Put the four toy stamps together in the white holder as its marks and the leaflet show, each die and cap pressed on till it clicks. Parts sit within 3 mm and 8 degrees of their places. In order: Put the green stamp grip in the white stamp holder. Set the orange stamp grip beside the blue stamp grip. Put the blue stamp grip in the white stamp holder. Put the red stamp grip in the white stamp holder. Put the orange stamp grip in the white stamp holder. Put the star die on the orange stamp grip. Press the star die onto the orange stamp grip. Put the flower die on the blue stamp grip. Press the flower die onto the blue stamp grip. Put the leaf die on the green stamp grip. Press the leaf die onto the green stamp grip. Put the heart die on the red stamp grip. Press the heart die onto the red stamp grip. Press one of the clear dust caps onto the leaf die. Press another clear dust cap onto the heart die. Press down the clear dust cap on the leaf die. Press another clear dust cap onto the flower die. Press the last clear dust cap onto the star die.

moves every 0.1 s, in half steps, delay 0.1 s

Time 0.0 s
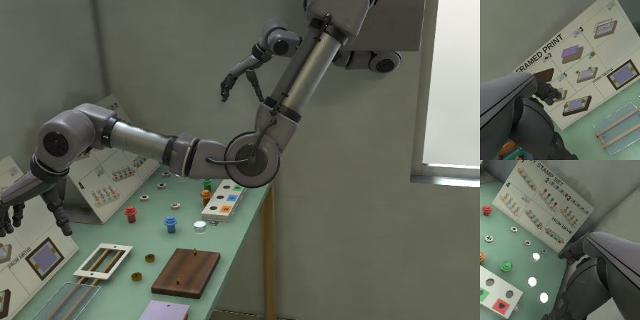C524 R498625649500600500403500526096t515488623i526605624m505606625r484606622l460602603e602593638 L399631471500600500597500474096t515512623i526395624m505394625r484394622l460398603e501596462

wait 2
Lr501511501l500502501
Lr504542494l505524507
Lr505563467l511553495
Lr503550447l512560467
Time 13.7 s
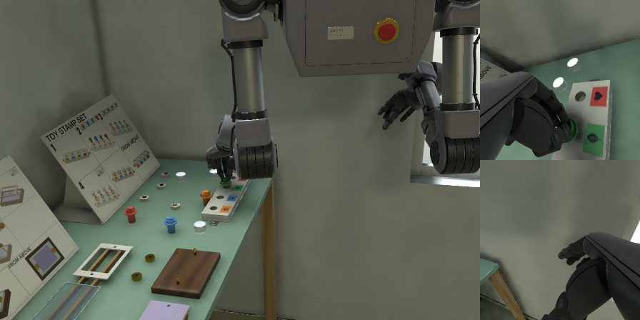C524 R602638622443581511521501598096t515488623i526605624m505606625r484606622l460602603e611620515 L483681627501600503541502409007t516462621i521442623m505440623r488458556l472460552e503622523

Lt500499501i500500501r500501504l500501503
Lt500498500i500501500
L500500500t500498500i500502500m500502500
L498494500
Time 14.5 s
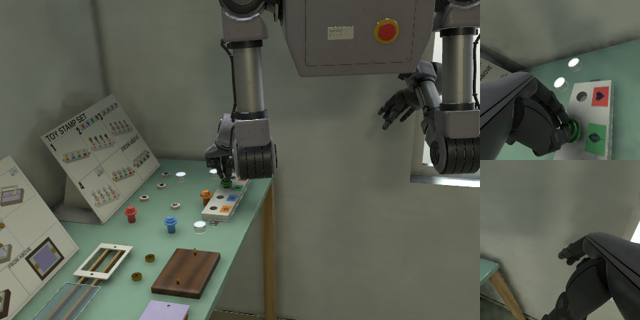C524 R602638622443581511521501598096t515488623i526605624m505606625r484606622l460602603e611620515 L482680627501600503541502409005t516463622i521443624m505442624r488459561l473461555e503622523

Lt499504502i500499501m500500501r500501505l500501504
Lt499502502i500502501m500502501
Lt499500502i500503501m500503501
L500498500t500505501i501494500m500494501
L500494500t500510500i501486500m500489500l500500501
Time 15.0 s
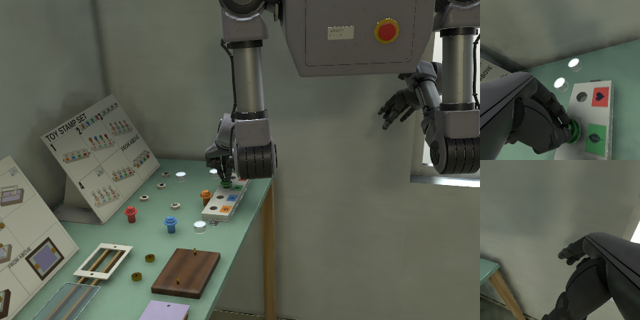C524 R602638622443581511521501598096t515488623i526605624m505606625r484606622l460602603e611620515 L482680627501600503541502409005t515464624i521445626m505444625r489460565l473462559e503622523

L498488498t500515499i502484499m500486500
L495480495500502498500t500512500i501488500m500488500
L486480486500508500500t500510500i501491500m500489500
L473484472500520500500t500509500i501491500m500490500
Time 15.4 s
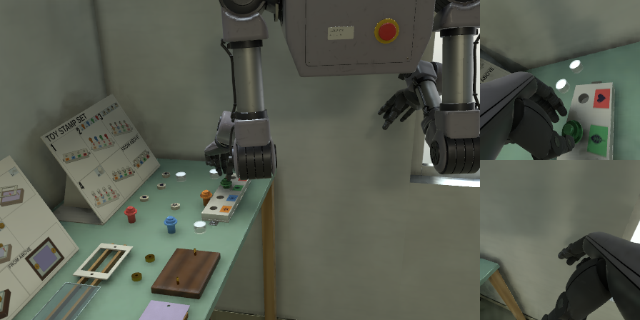C524 R602638622443581511521501598096t515488623i526605624m505606625r484606622l460602603e611620515 L482677626502600503541502409033t515477624i523429625m505430625r489460566l473462560e502622523

L466492464500528502500t500508500i501492500m500492500
L466496464500532502500
L470498468500534502500
L472500468500534500500
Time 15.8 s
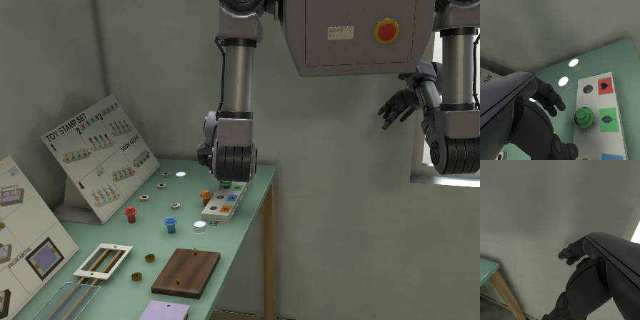C524 R602638622443581511521501598096t515488623i526605624m505606625r484606622l460602603e612620515 L476675620501600503524502403052t515487624i524419625m505419625r489460566l473462560e490619515

L468502468498532500500
L468506466498532500500
L473510470500528500500
L480518479500520500500
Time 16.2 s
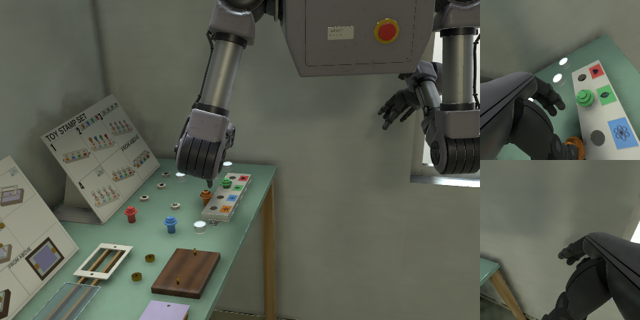C524 R602638622443581511521501598096t515488623i526605624m505606625r484606622l460602603e612620515 L470676613501600502500502400054t515487624i524419625m505419625r489460566l473462560e472612509

L489522489500514500500
L497518496
hold
L500502500
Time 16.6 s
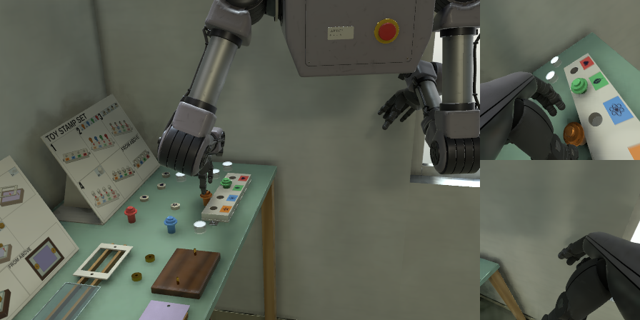C524 R602638622443581511521501598096t515488623i526605624m505606625r484606622l460602603e611620515 L467679610501600502489502401054t515487624i524419625m505419625r489460566l473462560e466609508

hold
hold
hold
L502518500t500495500i500503500m500503500
L502536500t500493500i500505500m500505500
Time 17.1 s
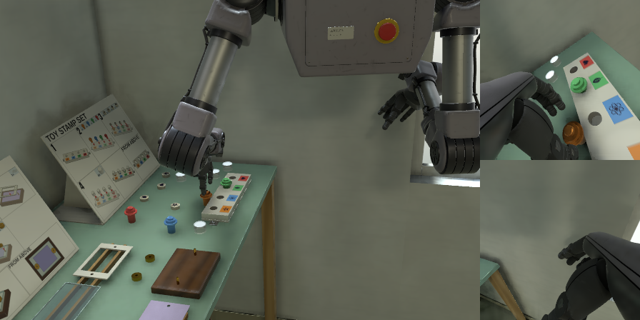C524 R602638622443581511521501598096t515488623i526605624m505606625r484606622l460602603e611620515 L467680610501600502489502401053t515487624i524419625m505419625r489460566l473462560e466609508

L502538500m500505500
L500528500t500495500i500505500m500505500
L498514500t500496500i500505500m500505500
L500506500t500496500i500505500m500505500
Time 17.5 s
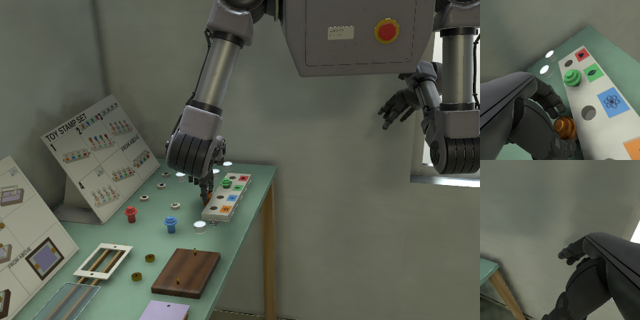C524 R602638622443581511521501598096t515488623i526605624m505606625r484606622l460602603e611620515 L467686610501600502490502401040t515480625i523425625m505425625r489460566l473462560e470611509

Lt500496500i500505500m500505500
Lt500496500i500505500m500505500
Lt500501500i500505500m500501500
L500496498t500494499i500502500m500502499
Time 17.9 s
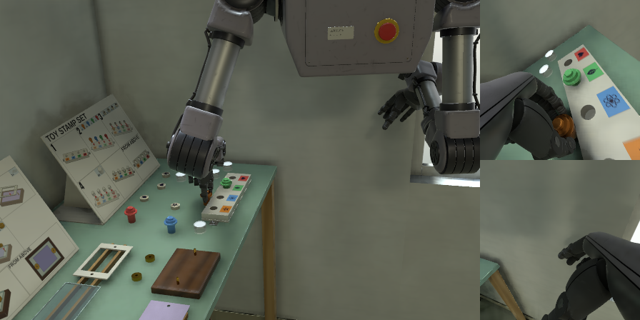C524 R602638622443581511521501598096t515488623i526605624m505606625r484606622l460602603e611620515 L467687610501600502490502401033t515478625i523430625m505430626r489460566l473462560e470612510

L500480498t501485496i500505498m500506497r500500498l500500498
L501462494t502481495i500505498m500507497r500500497
L507448473t502483496i500507498l500500497
L517450448i499508499m500509498r500500497
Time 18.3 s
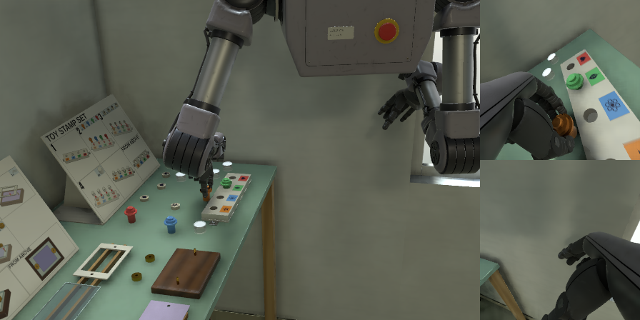C524 R602638622443581511521501598096t515488623i526605624m505606625r484606622l460602603e611620515 L468681609501600502490502401030t515475624i523430625m505430625r489460563l473462558e468610508

L525470431500500500500t501484496i499509498r500500497l500500498
L525494431t502481495i499510498m500511497l500500498
L519512448t502479494i499511497m500512496r500500497l500500498
L512518467t502478494l500500498
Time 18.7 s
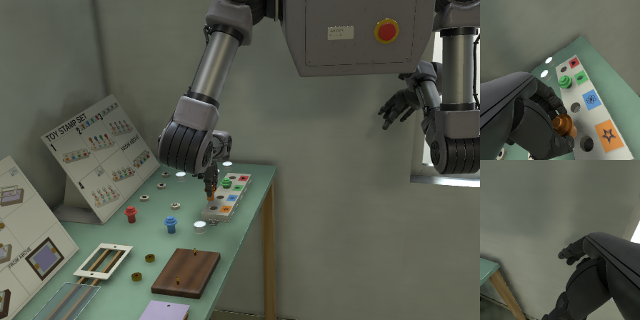C524 R602638622443581511521501598096t515488623i526605624m505606625r484606622l460602603e612620515 L472676596500600502490502401030t515475624i522431625m505431625r489460560l473462555e468603496

L506516487i499511497r500499497l500499498
L502512496l500499498
hold
Lt501487496i499507499m500507498r500499499l500499498
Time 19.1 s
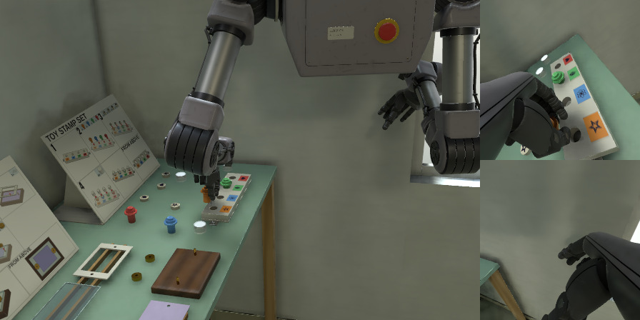C524 R602638622443581511521501598096t515488623i526605624m505606625r484606622l460602603e611620515 L474680593501600502490502401004t516459620i522440623m505440622r488459557l473461553e472602493

Lt500497500i500503500m500503500
Lt498516506i501493503m500494504r500501509l500501507
Lt499513506i500496503m500496504
Lt499506504i500499502m500500503r500501508
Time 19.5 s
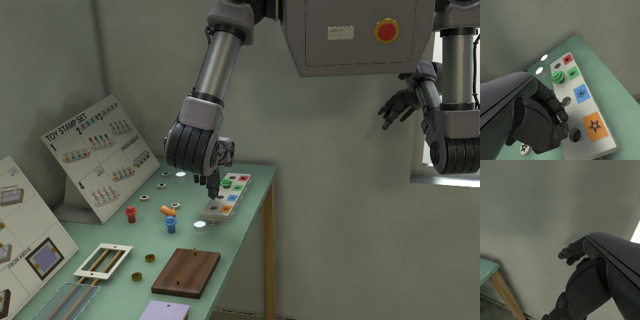C524 R602638622443581511521501598096t515488623i526605624m505606625r484606622l460602603e611620515 L474680593501600502490502401007t515461622i522439624m505440624r489460561l473462555e472602493

Lt500497501i500505500l500500502
Lt500494500i499507500m500505500
Lt500494500i499506500m500506500
Lt500495500i499506500m500506500
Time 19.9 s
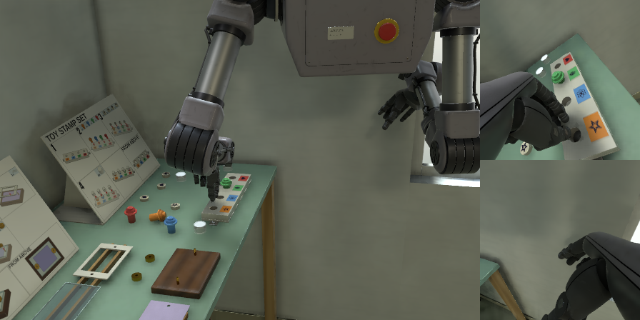C524 R602638622443581511521501598096t515488623i526605624m505606625r484606622l460602603e611620515 L474680593501600502490502401003t515461625i521443626m505444626r489460566l473462559e472602493

Lt500497499i500503499m500502499
Lt501488496i499507497m500505497r500500498l500500499
L498498498t502485494i499509496m500506496r500500497l500500498
L487488490500494500500t501496498i500500499m500498499r500500498
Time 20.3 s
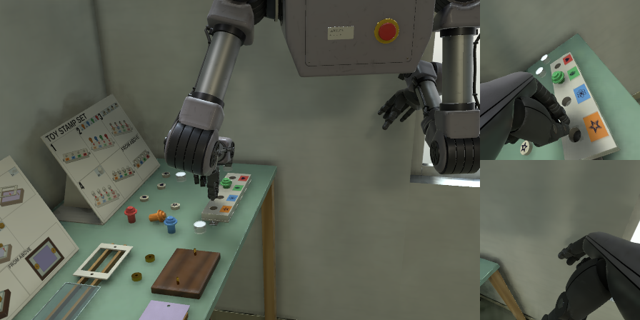C524 R602638622443581511521501598096t515488623i526605624m505606625r484606622l460602603e611620515 L474680593501600502490502401000t515456624i521447625m505448624r489460565l473462559e472602493

L474480483500486500500t500517501i501485501m500483501r500500501l500500501
L461484473500476500500t500529501i502474501m500472501r500500502
L454494468500468500500t500529501i502479500l500500502
L454500466500464500500i501486499m500486500
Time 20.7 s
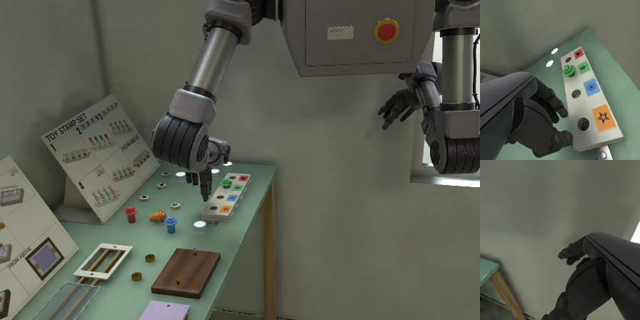C524 R602638622443581511521501598096t515488623i526605624m505606625r484606622l460602603e612620515 L468677589501600502502502400033t515475625i523428626m505428625r489460565l473462559e467598490

L456500468500462502500
L459500471500462502500
L461500473500462500500
L459502471500462500500
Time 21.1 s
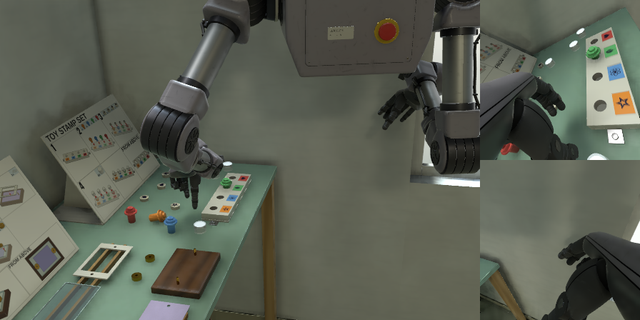C524 R602638622443581511521501598096t515488623i526605624m505606625r484606622l460602603e612620515 L459676583500600501528501404053t515487624i524419625m505419625r489460566l473462560e463592487

L457500470502462500500
L456500468500462502500
L456502468500464502500
L461510473500470500500
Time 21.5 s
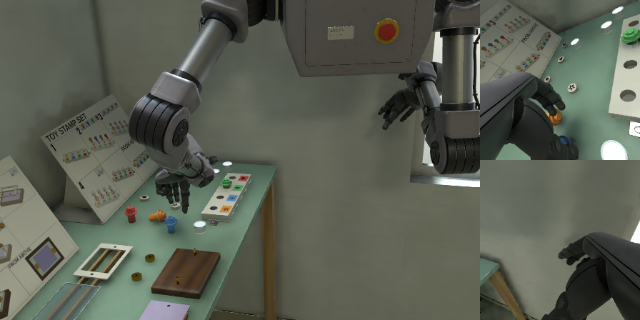C524 R602638622443581511521501598096t515488623i526605624m505606625r484606622l460602603e612620515 L450676576499600501552502415053t515487624i524419625m505419625r489460566l473462560e458587485

L472514478500478500500
L485514488
L495510495
hold
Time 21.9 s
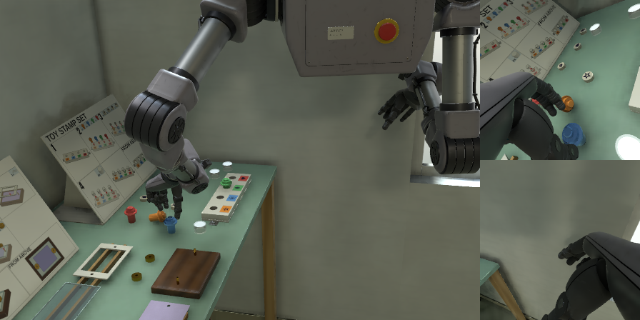C524 R602638622443581511521501598096t515488623i526605624m505606625r484606622l460602603e611620515 L445679573499600501563502422053t515487624i524419625m505419625r489460566l473462560e457585485

hold
hold
L500518500t500495500i500504500m500503500
L500534498t500493500i500505500m500505500
L500538498
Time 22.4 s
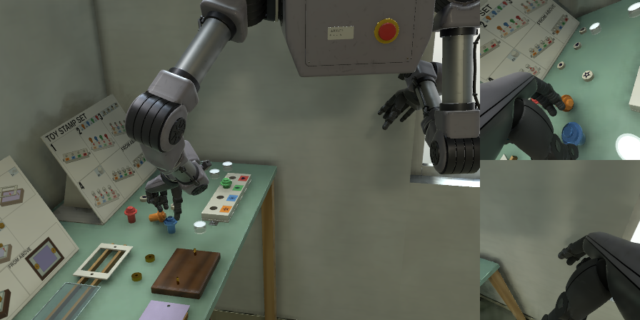C524 R602638622443581511521501598096t515488623i526605624m505606625r484606622l460602603e611620515 L445680572499600501563502422051t515486624i523420625m505420625r489460566l473462560e458587486

L500528500t500496500i500505500m500505500
L498516500t500496500i500505500m500505500
hold
Lt500496500i500504500m500505500
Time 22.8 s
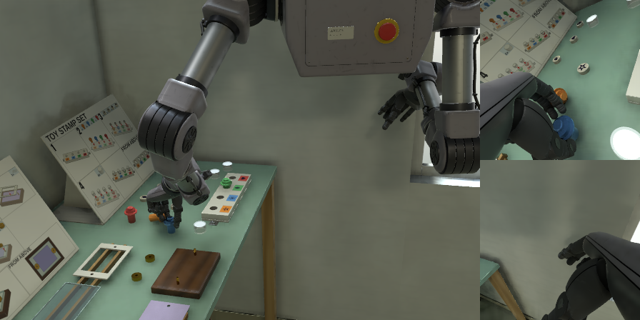C524 R602638622443581511521501598096t515488623i526605624m505606625r484606622l460602603e611620515 L445686572499600501563502422039t515480624i523426625m505425625r489460566l473462560e462591487

Lt500496500i500504500m500504500
Lt500501500i500504500m500505500
L502496500t500497499i500501500m500501500
L502480500t501489498i500503500m500503499r500500498l500500498
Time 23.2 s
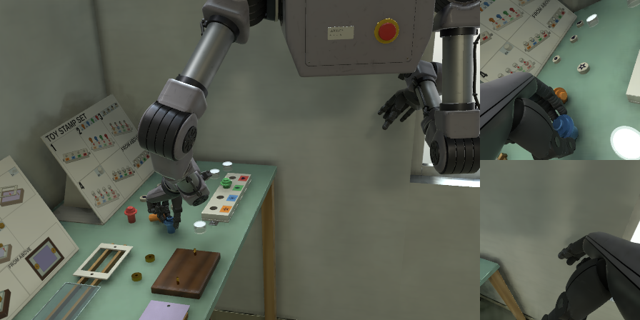C524 R602638622443581511521501598096t515488623i526605624m505606625r484606622l460602603e611620515 L445686572499600501563502422033t515479625i522431625m505431625r489460566l473462560e462591487

L503462504t501482496i500505499m500505498r500500497
L517450522t501482496i499507498m500508497l500500497
L537448545t501483496i499510498m500510497r500500497
L557468564r500500497l500500498
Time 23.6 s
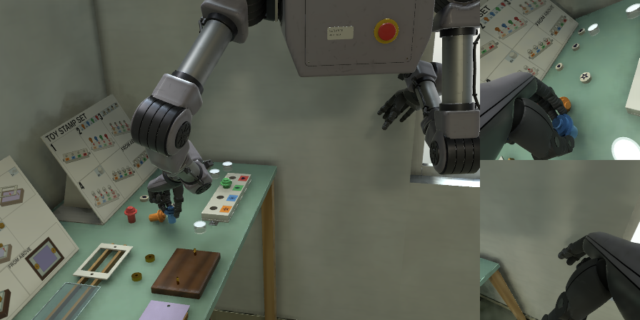C524 R601638622443581511521501598096t515488623i526605624m505606625r484606622l460602603e611620515 L447678575499600501563502422030t515475624i522430625m505430625r489460563l473462557e460588486

L567486573l500500498
L571498577i499508498r500499497l500500498
L571500579
L569500579r500499497l500499498
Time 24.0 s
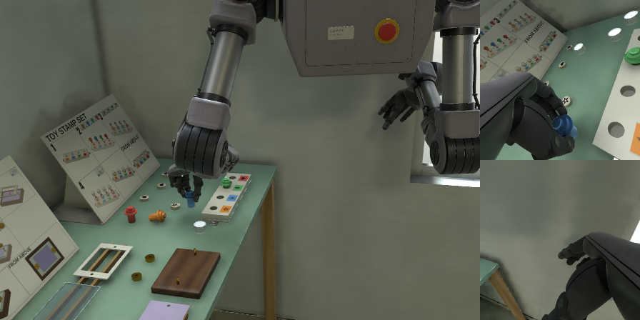C524 R602638622443581511521501598096t515488623i526605624m505606625r484606622l460602603e611620515 L460675590499600501563502422030t515476624i522431626m505431625r488459559l473462554e476602490

L569500577
L564502570
L555506561r500499499l500499498
L537512541
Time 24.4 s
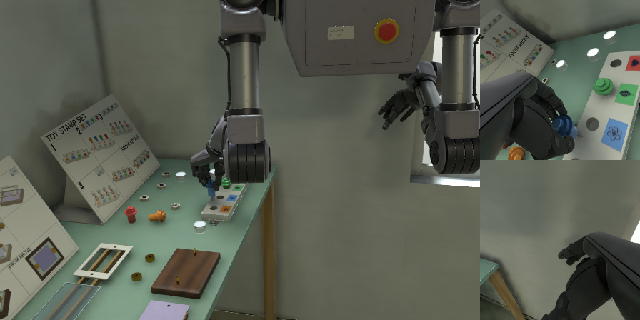C524 R602638622443581511521501598096t515488623i526605624m505606625r484606622l460602603e611620515 L474676606499600501563502422030t515476624i522431626m505431625r488458557l473461553e498615504

L521518523
L509516511
L503510504
L500506500
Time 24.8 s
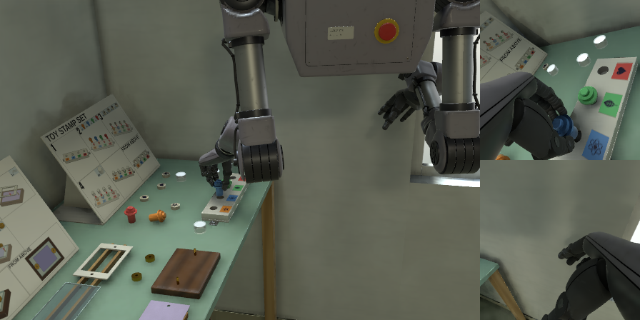C524 R602638622443581511521501598096t515488623i526605624m505606625r484606622l460602603e611620515 L478679611499600501563502422030t515476624i522431626m505431625r488457556l472461551e506618511

hold
hold
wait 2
L500502498
L502506498
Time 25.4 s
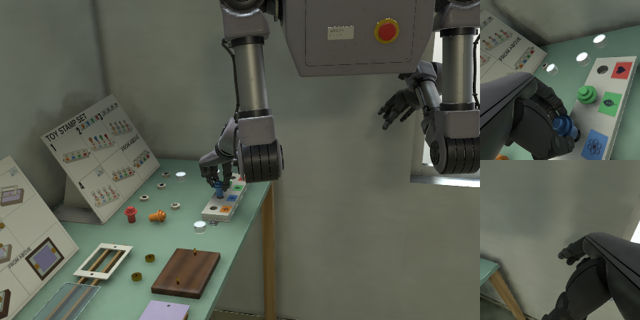C524 R602638622443581511521501598096t515488623i526605624m505606625r484606622l460602603e611620515 L478679610499600501563502422030t515476624i522431626m505431625r488457556l472461551e505618511

L502506498
L502504500
L500504500t503482496l500499500
L500504500
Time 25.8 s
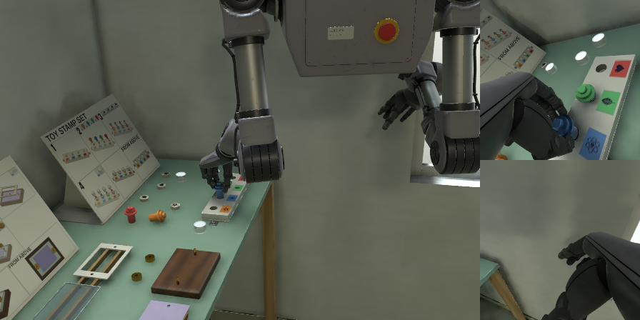C524 R602638622443581511521501598096t515488623i526605624m505606625r484606622l460602603e611620515 L478680610499600501563502422030t515476624i522431626m505431625r488457556l472460551e506618511

L498504500
L500504500
L500508500
L500510500
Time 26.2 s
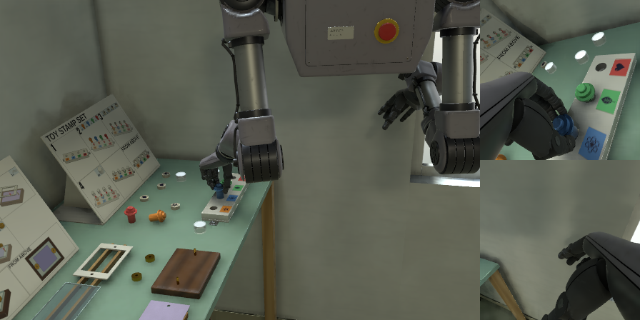C524 R602638622443581511521501598096t515488623i526605624m505606625r484606622l460602603e611620515 L478681610499600501563502422030t516475625i522431626m505431625r488457556l472460551e505618511

L500512500
L500512500
L500512500t501483496i499509498
L500510500
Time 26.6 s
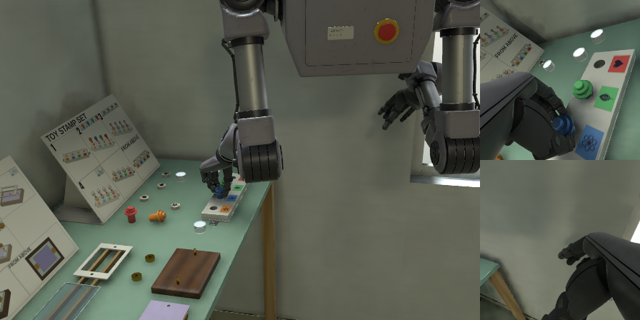C524 R602638622443581511521501598096t515488623i526605624m505606625r484606622l460602603e611620515 L478684610499600501563502422030t516475625i522431626m505431625r488457556l472460551e505618512

L500508500
hold
hold
L500500500
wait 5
L500500500500498500500t500491498i500504499m500505499
Lt500499500i500501500m500501500
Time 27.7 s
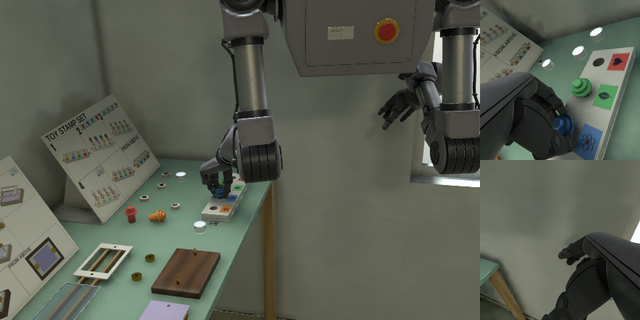C524 R602638622443581511521501598096t515488623i526605624m505606625r484606622l460602603e611620515 L478685610499600501563502422030t516476625i522431626m505431625r488457556l472460551e505618512

L500500500500498500500t500501500i500499500m500499500
hold
Lt501500500i500499500m500499500
L500498500t500501500i500499500m500499500
L500484500t500505500i501495500m500495500
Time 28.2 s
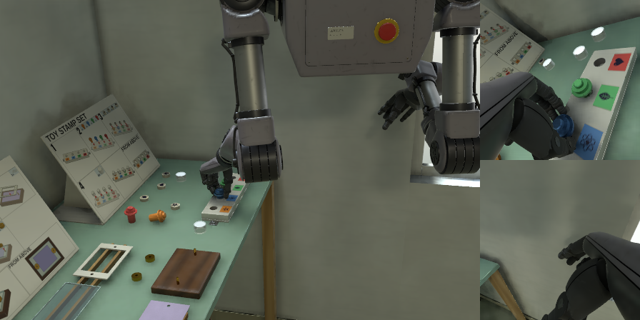C524 R602638622443581511521501598096t515488623i526605624m505606625r484606622l460602603e611620515 L478685610499600501564502423034t516478625i523429626m505429626r488457556l472460551e505618512

L496470498t500508500i501492500m500492500r500502505l500502504
L473458491t500509500i501491500m500491500r500502506l501503505
L446454483500498500500r500502506l501502506
L416466475500496500500t499502500r500501505l500501504
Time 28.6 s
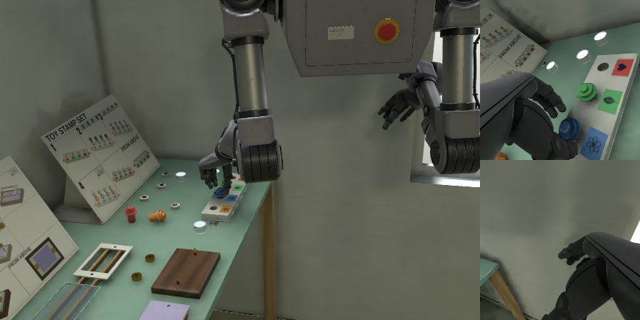C524 R602638622443581511521501598096t515488623i526605624m505606625r484606622l460602603e611620515 L477680609499600501564502423049t516485625i523422626m505421626r489459560l473462554e504618510

L399486469l500500503
L392498464500496500500
L394500464500496500500r500500501
L393500466500496500500
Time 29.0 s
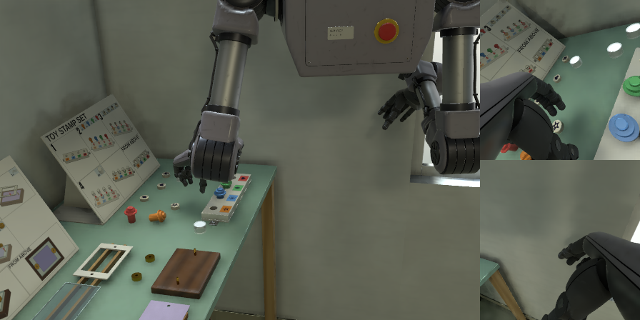C524 R602638622443581511521501598096t515488623i526605624m505606625r484606622l460602603e612620515 L457676603499600501566502425054t515487625i524419626m505419626r489460565l473462559e478612504

L391500466500494500500
L391500466
L393500466500496502500
L399502469500496502500
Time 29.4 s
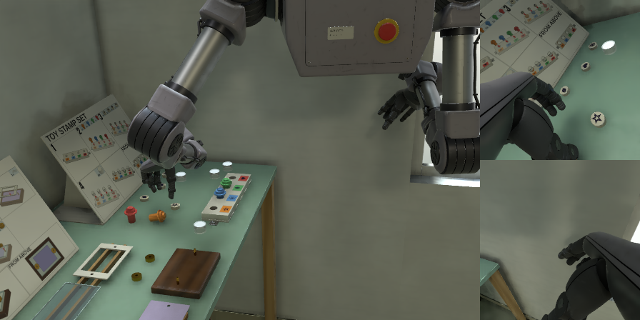C524 R602638622443581511521501598096t515488623i526605624m505606625r484606622l460602603e612620515 L435676596500600501568501427054t515487625i524419626m505419626r489460566l473462559e451595502

L409504470
L434512478500498500500
L461520487500498500500
L486520496
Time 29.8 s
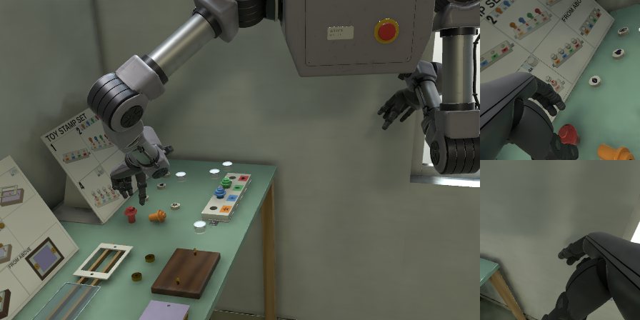C524 R601638622443581511521501598096t515488623i526605624m505606625r484606622l460602603e612620515 L417677590499600501569501428054t515487625i524419626m505419626r489460566l473462559e436581505

L496512500
L500504500
hold
hold
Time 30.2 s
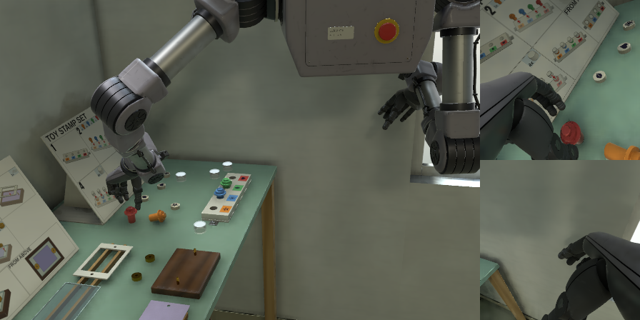C524 R602638622443581511521501598096t515488623i526605624m505606625r484606622l460602603e611620515 L415679589499600501570501429054t515487625i524419626m505419626r489460566l473462559e437583505

hold
L496516500500490500500t500499500i500502500m500502500
L492534497500482500500t500495500i500505500m500506500
L496538498500486500500
